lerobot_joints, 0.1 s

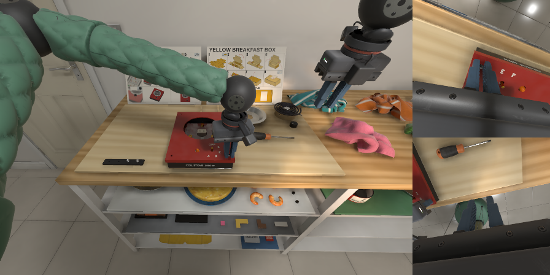R joints 130 69 -104 134 109 -94 65, 528 -303 264, 14 0 -99, 0 -100 0, 21. L joints 110 22 -104 127 101 -74 -72, 513 -70 84, 0 0 -100, -12 99 0, 8. Torso joints 588. Base. Camera 145 -3 475, 75 1 -66, 2 -100 0
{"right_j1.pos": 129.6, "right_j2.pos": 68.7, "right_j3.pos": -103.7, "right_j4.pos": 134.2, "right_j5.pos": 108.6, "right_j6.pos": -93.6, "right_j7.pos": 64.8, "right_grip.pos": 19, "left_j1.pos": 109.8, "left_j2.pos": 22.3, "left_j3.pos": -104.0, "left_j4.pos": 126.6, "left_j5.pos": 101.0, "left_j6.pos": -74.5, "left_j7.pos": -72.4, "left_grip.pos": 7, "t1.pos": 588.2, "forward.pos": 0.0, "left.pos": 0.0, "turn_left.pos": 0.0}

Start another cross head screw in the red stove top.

{"right_j1.pos": 129.6, "right_j2.pos": 68.7, "right_j3.pos": -103.8, "right_j4.pos": 134.2, "right_j5.pos": 108.5, "right_j6.pos": -93.5, "right_j7.pos": 64.8, "right_grip.pos": 19, "left_j1.pos": 107.7, "left_j2.pos": 22.7, "left_j3.pos": -102.3, "left_j4.pos": 126.7, "left_j5.pos": 99.8, "left_j6.pos": -76.4, "left_j7.pos": -100.9, "left_grip.pos": 6, "t1.pos": 589.2, "forward.pos": -0.1, "left.pos": -0.1, "turn_left.pos": 0.0}
